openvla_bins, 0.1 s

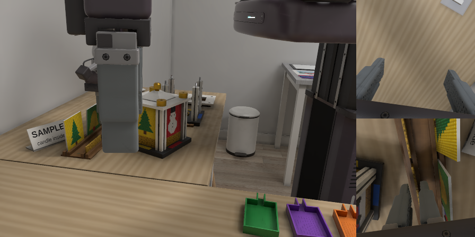R -179 -1 809, -4 95 32, -98 -10 16, 16. L -51 -1 309, -3 95 32, 8 32 -94, 94. Base. Camera 314, 3 -95 -32

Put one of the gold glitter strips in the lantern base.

128 133 130 128 128 128 45 128 128 128 128 128 128 255 128 128 128
